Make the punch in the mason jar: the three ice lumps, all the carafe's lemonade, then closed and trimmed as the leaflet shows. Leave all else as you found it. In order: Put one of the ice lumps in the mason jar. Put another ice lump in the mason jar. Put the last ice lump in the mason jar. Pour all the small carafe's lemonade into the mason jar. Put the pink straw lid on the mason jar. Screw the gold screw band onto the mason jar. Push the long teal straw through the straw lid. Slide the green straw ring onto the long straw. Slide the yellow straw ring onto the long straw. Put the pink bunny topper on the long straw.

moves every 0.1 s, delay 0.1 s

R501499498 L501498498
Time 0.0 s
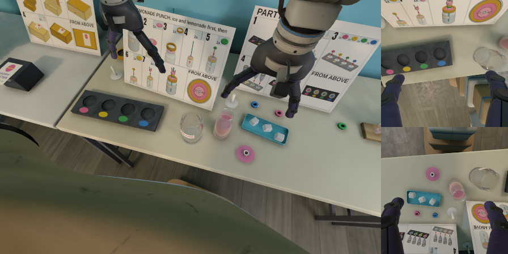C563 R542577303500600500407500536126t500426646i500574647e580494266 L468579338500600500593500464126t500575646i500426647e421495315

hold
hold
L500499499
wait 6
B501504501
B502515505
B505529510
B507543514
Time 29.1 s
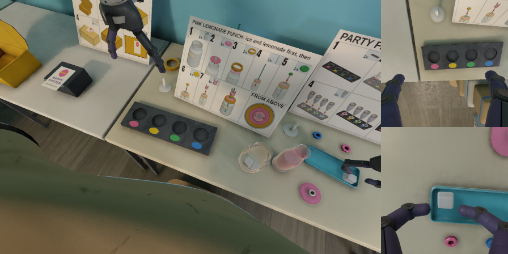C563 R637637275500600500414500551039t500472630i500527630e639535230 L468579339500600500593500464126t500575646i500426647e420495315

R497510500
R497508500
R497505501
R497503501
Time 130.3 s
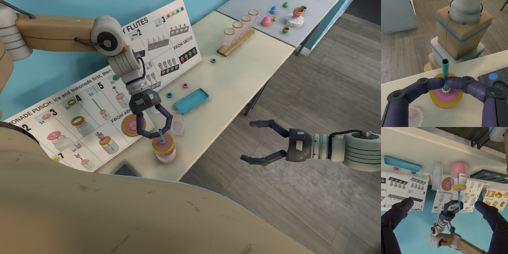C563 R548614296419550532463500407099t500442646i500557646e634562229 L481620303537569438417496445002t500511630i500492630e410549323

Lt500499499i500502499
Lt500499500i500501500
L500499498t500501500i500499500
Lt500504500i500497500
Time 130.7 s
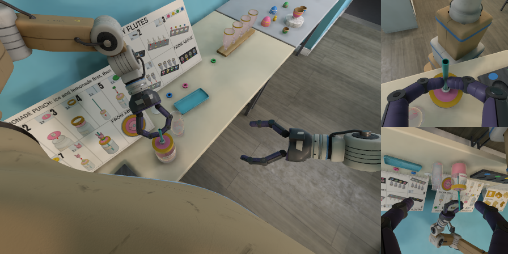C563 R548614296419550532463500407099t500442646i500557646e634562229 L481620303537569438417496445003t500511630i500492630e410549323

Lt500506500i500494500
L500498498t500506500i500491500
hold
L500498497
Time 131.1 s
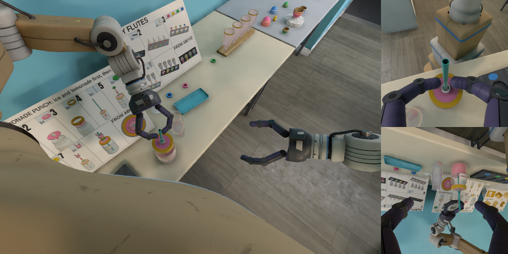C563 R548614296419550532463500407099t500442646i500557646e634562229 L481620302537569438417496445015t500517630i500486630e410549322

L500497496
L500497495i500499501
L500497496
L500498496i500499500
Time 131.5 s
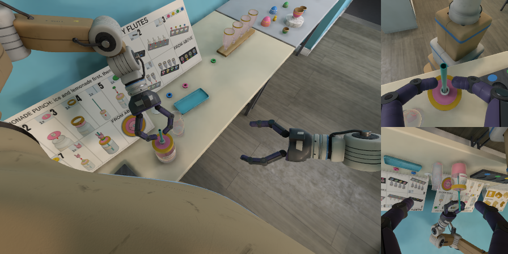C563 R548614296419550532463500407099t500442646i500557646e634562229 L481620301537569438417496445019t500519630i500483631e409549322

L500498497
L500498498
hold
hold
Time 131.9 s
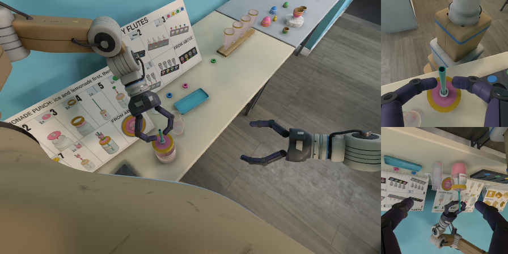C563 R548614296419550532463500407099t500442646i500557646e634562229 L481619300537569438417496445020t500519630i500482630e409549322

hold
hold
hold
L499499499
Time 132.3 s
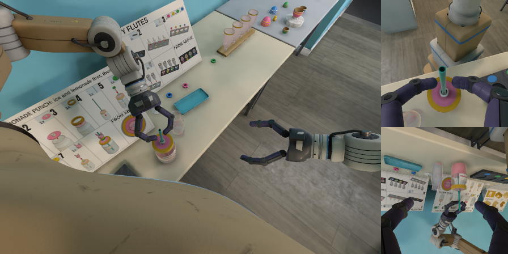C563 R548614296419550532463500407099t500442646i500557646e634562229 L481619300537569438417496445020t500519630i500482630e409549322

hold
hold
hold
L500499499t500495500i500505500
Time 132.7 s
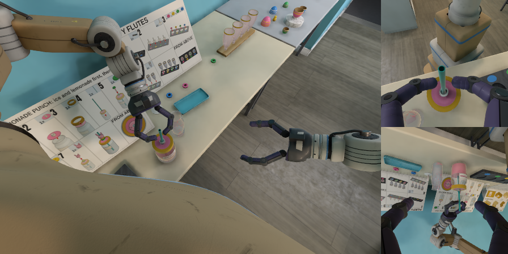C563 R548614296419550532463500407099t500442646i500557646e634562229 L481619300537569438417496445020t500519630i500482630e409549322

hold
Lt500495500
Lt500497500i500505500
Lt500497500i500505500
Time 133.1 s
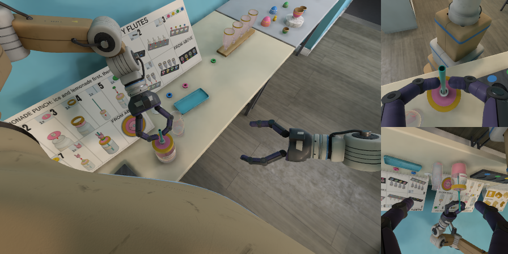C563 R548614296419550532463500407099t500442646i500557646e634562229 L481619301537569438417496445010t500513630i500487630e409549322

Lt500497500i500505500
Lt500496500i500505500
Lt500500499i500502499
Lt500498497i500505496
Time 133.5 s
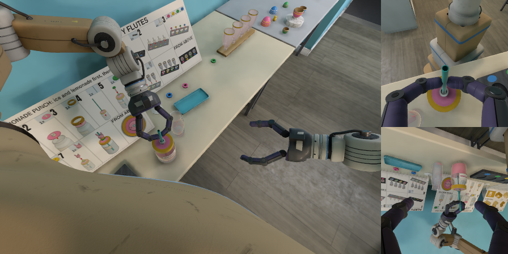C563 R548614296419550532463500407099t500442646i500557646e634562229 L481619301537569438417496445004t500511631i500490631e409549322

Li500506496
Lt500496498i500506497
hold
hold
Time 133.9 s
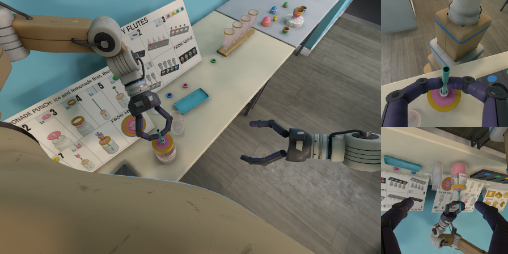C563 R548614296419550532463500407099t500442646i500557646e634562229 L481619301537569438417496445004t500511629i500491630e409549322

L500498499
L500497499
L500496499499500500500
L500495500498500500500
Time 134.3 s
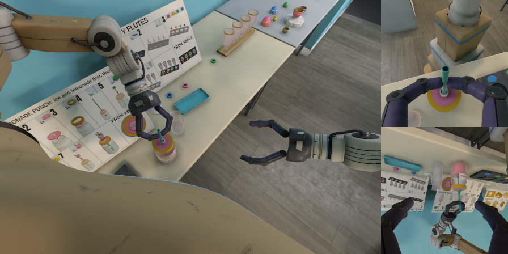C563 R548614296419550532463500407099t500442646i500557646e634562229 L481619301537569438417496445004t500511630i500491630e409549322

L499495501496500499500
L498496502494500497500
L498498503493500497500
L498500503493500497500
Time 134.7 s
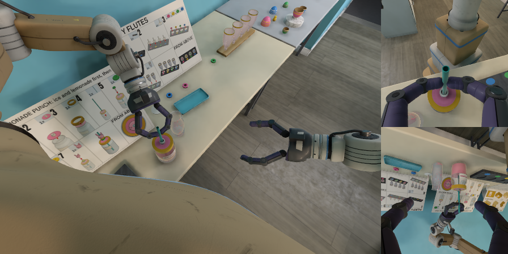C563 R548614296419550532463500407099t500442646i500557646e634562229 L481617302539563433417494445004t500511630i500491630e409549322

L498502501495500498500
L499503500497500498500
L500504499
L500505499
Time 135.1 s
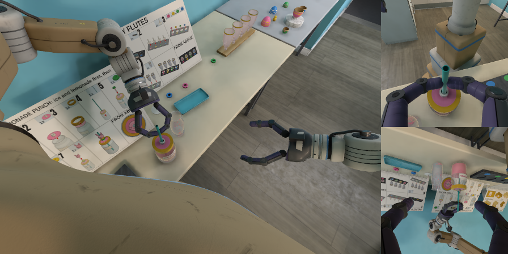C563 R548614296419550532463500407099t500442646i500557646e634562229 L480619303541557429416493446004t500511630i500491630e411550323

L500504498
L500503499
L499501499
hold
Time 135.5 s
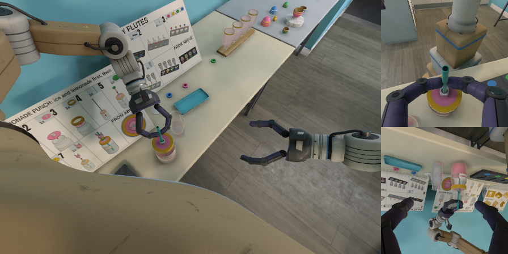C563 R548614296419550532463500407099t500442646i500557646e634562229 L481621303541557429416493446003t500511630i500491630e412551323

hold
hold
L500499499
L500501499
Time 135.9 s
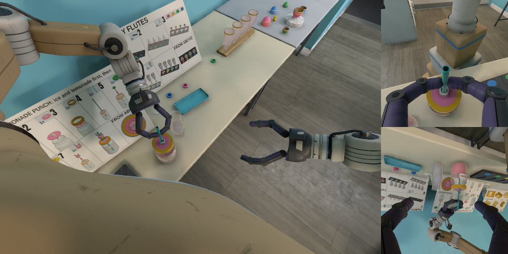C563 R548614296419550532463500407099t500442646i500557646e634562229 L480621302541558429416493446004t500511630i500491630e412551323

L500503498
L500505498501500501500
L500505498502500501500
L501504497503500501500
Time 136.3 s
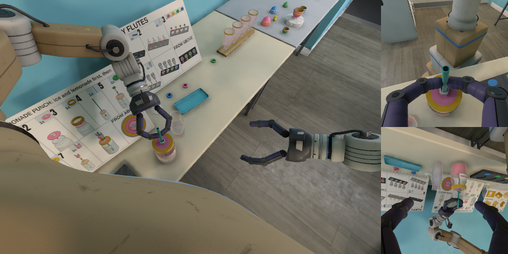C563 R548614296419550532463500407099t500442646i500557646e634562229 L480623302541558430416493446004t500511630i500491630e412552323

L500503497504500501500
L500501497504500501500
L500500498
hold
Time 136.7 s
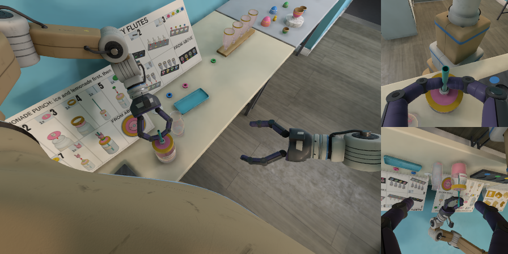C563 R548614296419550532463500407099t500442646i500557646e634562229 L481624302540562433416494445004t500511630i500491630e412552322

hold
hold
Lt500498499i500503498
L499498499t500501500i500501500
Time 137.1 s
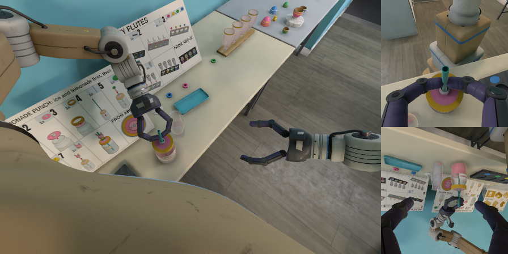C563 R548614296419550532463500407099t500442646i500557646e634562229 L481624302540562433416494445004t500511630i500491630e411552322

Lt500502500i500498500
L500497498t500504500i500496500
L500494498t500510500i500488500
L500489499t500515500i500483500
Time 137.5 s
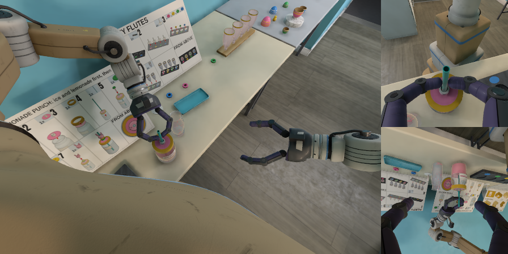C563 R548614296419550532463500407099t500442646i500557646e634562229 L481624302540562433416494445010t500514630i500488630e411552322

L499481500t500511500i500487500
L497474501500498501500
L489471504501494502500
L479472509502489503500
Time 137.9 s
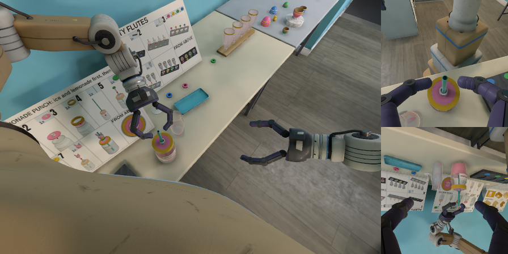C563 R548614296419550532464500407099t500442646i500557646e634562228 L480616302541563434418494443037t500527630i500474631e408549322

L467475517503482505500
L458479523505476506500
L452481527505473508500
L451481527505473509500
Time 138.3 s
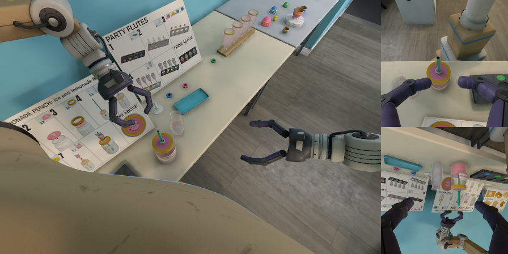C563 R548614296419550532464500407099t500442646i500557646e634562228 L465606311552570452438493422037t500527630i500474631e391542311

L452479529506472509500
L453477530506472510500
L456476529506473510500
L457475529506473510500
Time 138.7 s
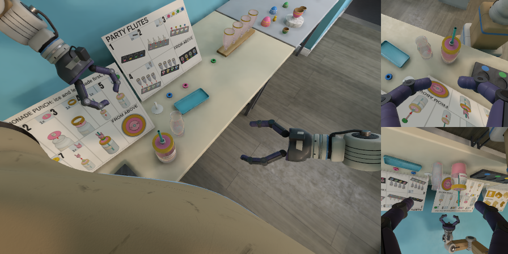C563 R549614296419550532464500407099t500442646i500557646e635562229 L445598325556580481475494403037t500527630i500474631e377535294

L456475530506473510500
L455477531506474510500
L455483532506475510500
L456490531505475510500e499495495
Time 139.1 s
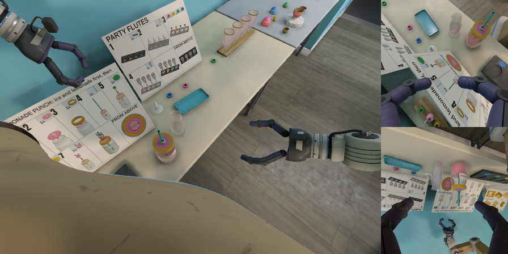C563 R549614296419550532464500407099t500442646i500557646e635562229 L426589339547588508514501401037t500527630i500474631e372533285

L455498531506474511500e500495496
L455507530506474511500e499496496
L456516529507474510500
L458524528507475509500
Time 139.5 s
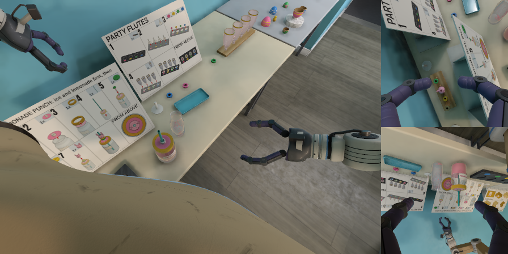C563 R549614296419550532463500407099t500442646i500557646e635562229 L406590352527592529549513414037t500527630i500474631e371531282

L464533524505478508500
L470540519503481506500
L480546513500488502500
L488554508497493498500
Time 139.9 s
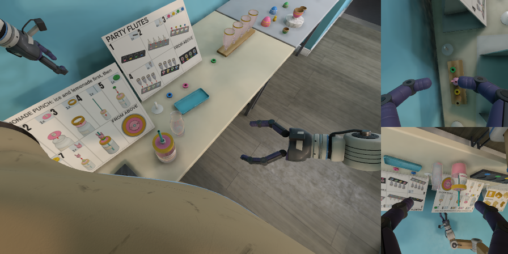C563 R549614296419550532463500407099t500442646i500557646e635562229 L390604362508592539570522432037t500527630i500474631e372532283

L495559503494497495500
L499559500493499494500
L501559499492500494500
L501555499493500494500
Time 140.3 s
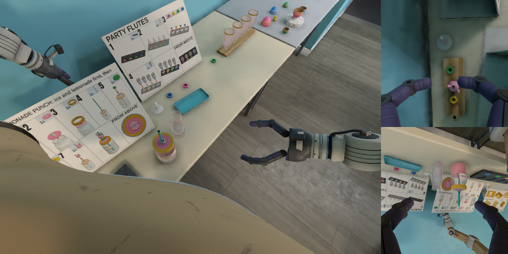C563 R549614296420550532463500407099t500442646i500557646e635562229 L388629364514594530575510434037t500527630i500474631e375538291

L501546499495500495500
L501535498497501497500
L501521498498501499500
L501512498
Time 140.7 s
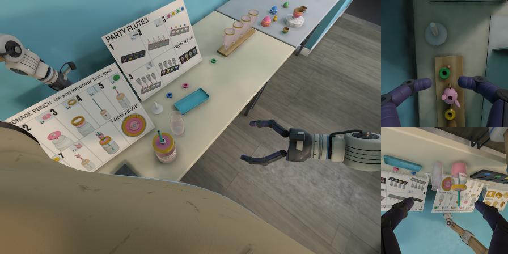C563 R549614296419550532463500407099t500442646i500557646e635562228 L388647364520595523575500433037t500527630i500474631e382548300

L501504498
hold
hold
hold
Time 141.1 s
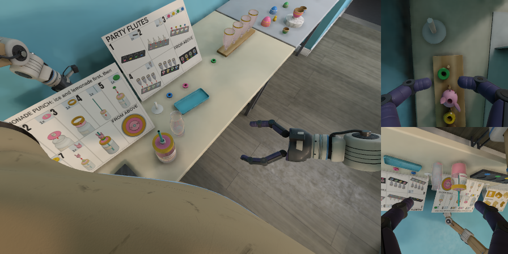C563 R549614296419550532463500407099t500442646i500557646e635562229 L388649363520595523575500433037t500527630i500474631e384551301

hold
hold
L501498499
hold
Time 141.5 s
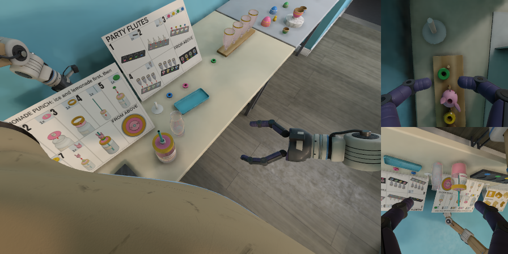C563 R549614296419550532463500407099t500442646i500557646e635562229 L388649364520595523575500433037t500527630i500474631e384551301

hold
hold
L501501498
L502505499
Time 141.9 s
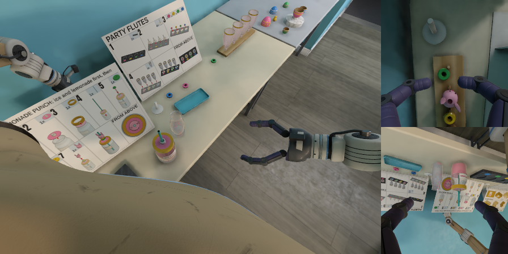C563 R549614296419550532463500407099t500442646i500557646e635562229 L388649364520595523575500433037t500527630i500474631e384551302

L501513499
L501519499
L501522499
L501522498
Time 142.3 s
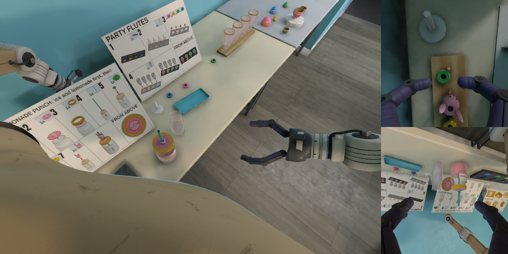C563 R549614296419550532463500407099t500442646i500557646e635562229 L388656364520595523575500433037t500527630i500474631e387555303

L501518499
L500512499
L500507499
L501503498
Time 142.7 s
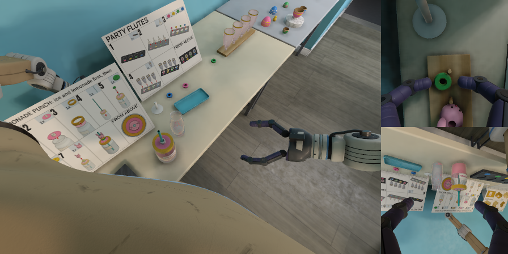C563 R549614296419550532463500407099t500442646i500557646e635562229 L388664364521595523575500433037t500527630i500474631e392562306

L501500498
hold
hold
Lt500494500i500505500
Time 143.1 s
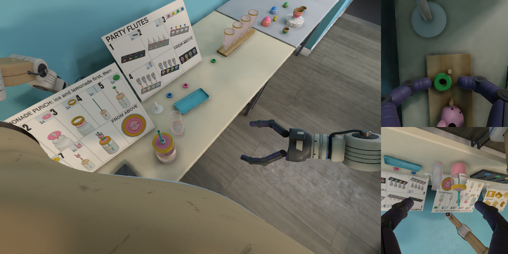C563 R549614296419550532463500407099t500442646i500557646e635562229 L388664364520595523575500433037t500527630i500474630e393563306

hold
hold
Lt500498500i500504500
Li500504501
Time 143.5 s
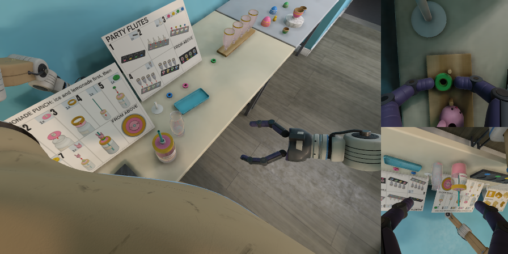C563 R548614296419550532463500407099t500442646i500557646e635562229 L388664364520595523575500433027t500521630i500478630e393563306

Lt500503501i500504501
Li500504501
Lt500503500i500505500
Li500505500
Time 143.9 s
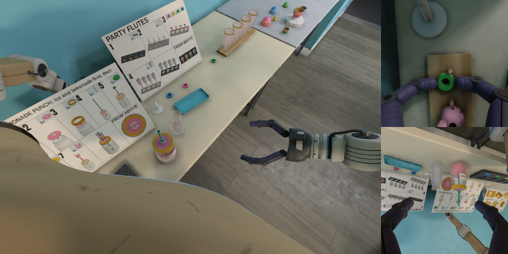C563 R549614296419550532463500407099t500442646i500557646e635562229 L388664364520595523575500433024t500523630i500482631e393563306

Li500502500
Lt500496500i500502499
Lt500494499i500503498
hold
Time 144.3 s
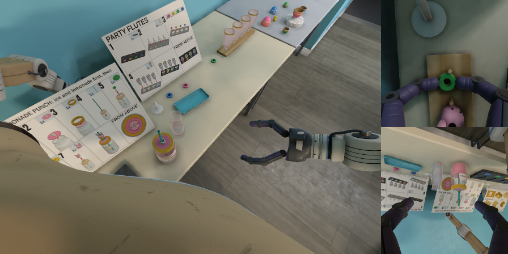C563 R549614296419550532463500407099t500442646i500557646e635562229 L388664364520595523575500433022t500523630i500484630e393563306

Li500505498
Li500505498
Li500504499
Li500505498
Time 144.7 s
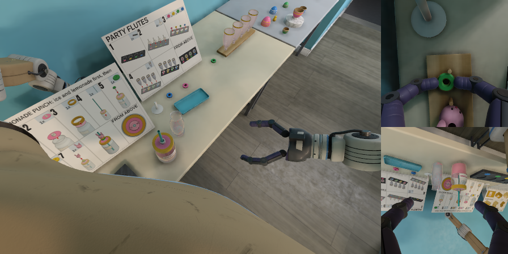C563 R549614296419550532463500407099t500442646i500557646e635562229 L388664364520595523575500433021t500521630i500484630e393563306

hold
L501497499
L501494499
L501491498e494491499
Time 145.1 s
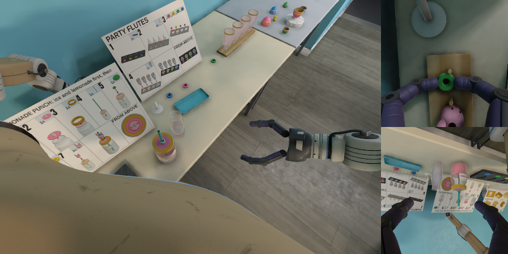C563 R548614296419550532463500407099t500442646i500557646e635562229 L388664364520595523575500433020t500521630i500484630e393562306

L501486498t500498500i500503499e491487498
L500479498e489484496
L500471498t500498499e487480494
L501460499
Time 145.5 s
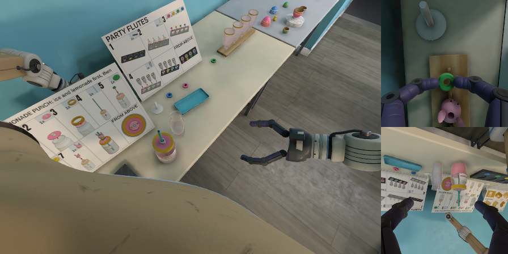C563 R549614296419550532463500407099t500442646i500557646e635562229 L388658364520595523575500433020t500521630i500485630e389557304

L501452499500500499500
L501445499
L501440498
L501437498t500497499i500504499
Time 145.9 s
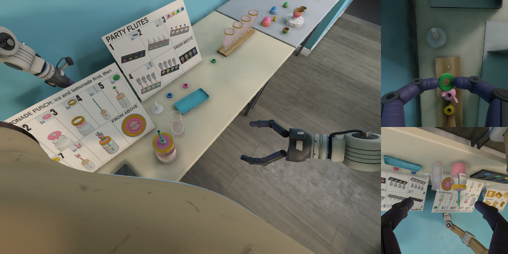C563 R549614296419550532464500407099t500442646i500557646e635562229 L388637364520595524575500434020t500521630i500485630e381546299

L502437498t500496499i500505499
L505439498500502499500t500496498i500505498
L512444497500505499500t500495498i500506497
L523450495501510498500
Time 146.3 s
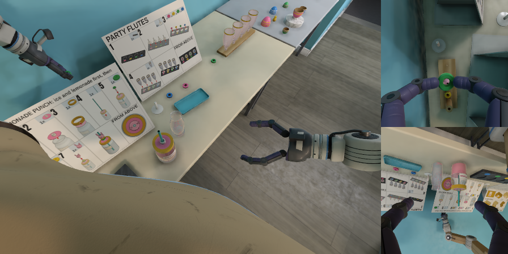C563 R549614296419550532464500407099t500442646i500557646e635562229 L389612364521595524574501432019t500520630i500485631e377537294

L534458493502514497500
L541467490503518496500
L546474488503521496500
L552478485504524496500
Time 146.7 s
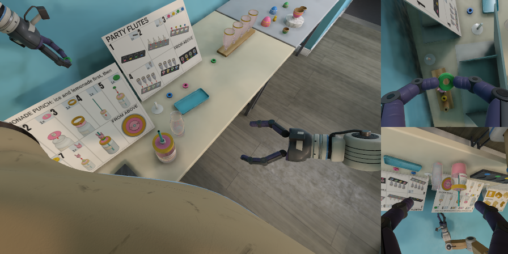C563 R549614296419550532463500407099t500442646i500557646e635562229 L404596361529593522557501418019t500520630i500485631e376534293

L555481481504526496500
L556485476503527497500e504496506
Re500499501 L556489472503527498500e505494508
L554493469503527498500
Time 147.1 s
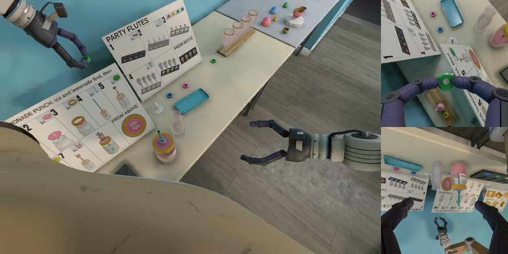C563 R549614296419550532464500407099t500442646i500557646e635563229 L426590352539591515524505403019t500520630i500485631e377533294

L552496466502527499500
L552500463501528500500
L550505461501528500500
L547509460501529501500
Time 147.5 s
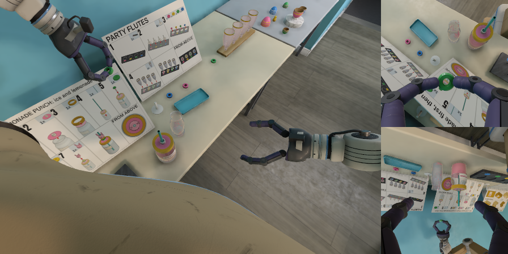C563 R548614296419550532464500407099t500442646i500557646e635562229 L447589338542591502486509401019t500520630i500485631e380532299

L545513458501530502500e524498527
L543518458500531504500e533495533
L539523458499532506500e542494537
L535526461499531507500e549494537
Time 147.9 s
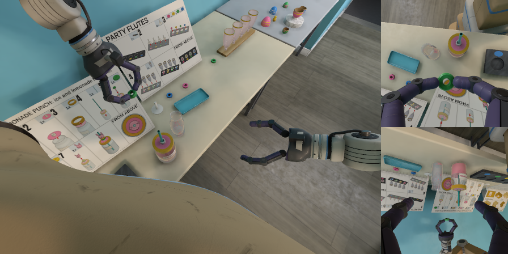C563 R548614296419550532463500407099t500442646i500557646e635562229 L465596321534593486445508417019t500520630i500485631e389531310

L528527467499527506500e549498531
L520524474499520505500e542502523
L513520481499514503500e530507516
L507514489500507501500t500496498i500505498
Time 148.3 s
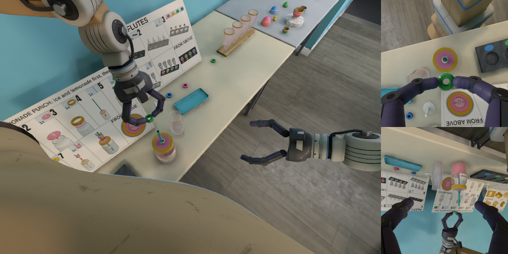C563 R548614296419550532463500407099t500442646i500557646e634562229 L475607308518595475419500442019t500520630i500485631e408529323

L503507495
L500503498500500500500t500497498i500504499
hold
hold
